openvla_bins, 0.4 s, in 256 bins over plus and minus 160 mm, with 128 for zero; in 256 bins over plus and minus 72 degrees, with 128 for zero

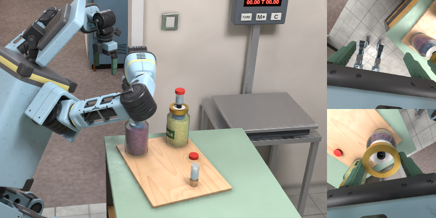R -104 -17 1910, -3 89 46, -98 -12 16, 77. L -245 -175 2040, -4 89 46, 67 37 -64, 110. Base. Camera 1103, 4 -89 -46

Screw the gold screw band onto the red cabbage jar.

128 131 131 128 128 128 156 128 128 128 128 128 128 255 128 128 128
